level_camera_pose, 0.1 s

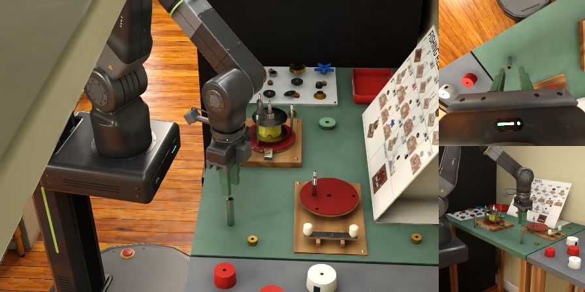R -17 941 1179, 0 100 0, 46 0 89, 29. Base. Camera 1041, -2 58 81, 100 4 0
R496735545500600500546500589029 B500500500

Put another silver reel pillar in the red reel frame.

R495738543500600500547500588029
